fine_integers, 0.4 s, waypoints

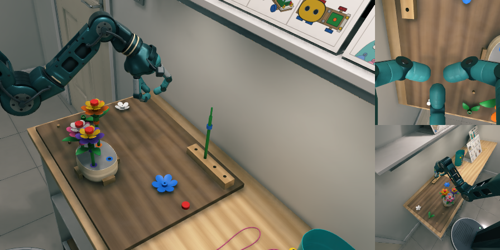R 561 -107 1079, 22 -6 -97, -86 46 -22, 17, tips 0 -18 136, 14 8 136, -14 8 136. Base. Camera 119 -850 1634, 49 62 -61, 82 -58 7
56139,-10675,107875,-15413,25425,-2502,1717,0,-1772,13638,1424,822,13591,-1428,824,13586,0,0,0

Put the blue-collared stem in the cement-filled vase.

64545,-16688,107869,-15288,25623,-2424,1896,0,-1782,13687,1537,914,13700,-1536,913,13680,-2,0,-1
